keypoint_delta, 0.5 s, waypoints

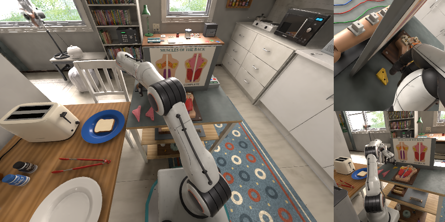R -128 545 655, -8 100 -2, 97 8 24, 67, tips 21 6 176, 22 127 178, 9 62 105, -14 57 94, -31 56 85. Base. Camera 1392, 0 75 66, 100 0 0

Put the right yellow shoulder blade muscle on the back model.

R492512503495500497503502501t500500501i500500500m500500500l500500500 B500500500
